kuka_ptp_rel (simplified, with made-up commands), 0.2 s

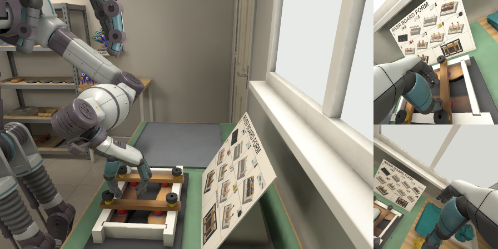R joints 74 94 -43 125 -96 76 -146, 499 -460 533, 0 0 -100, 100 0 0, 119, tips 21 -14 152, 30 130 154, 6 130 155. L joints 62 1 -88 99 19 -111 107, 495 -238 109, -2 0 -100, -94 -35 2, 39, tips 21 -29 153, 34 -88 154, 9 -88 155. Torso joints 560. Base. Camera 699 -874 561, -5 93 -36, 100 5 -1

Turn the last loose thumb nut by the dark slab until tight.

R: PTP_REL {A1 0.16, A2 -0.49, A3 0.30, A4 0.33, A5 -0.31, A6 0.72, A7 0.53}
L: PTP_REL {A1 -1.17, A2 -1.96, A3 -0.74, A4 0.65, A5 -0.77, A6 -2.14, A7 1.52}
L: GRIP(38.6)
L: SET_thumb({thumb_x -0.2, thumb_y 1.2, thumb_z 0.2})
SET_base({forward 0.3, left -0.4, turn_left -0.01})
